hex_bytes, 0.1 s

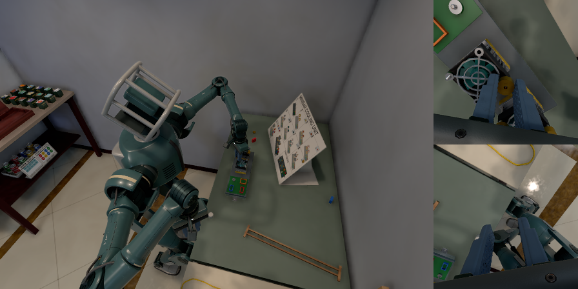R -101 737 360, 0 100 0, -89 -1 -45, 31. L 93 909 851, 0 100 0, -42 0 91, 19. Base. Camera 1011, -2 69 72, 100 2 0

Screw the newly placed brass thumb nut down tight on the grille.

800800800800800800B86803804801800801AAAFEE800800800
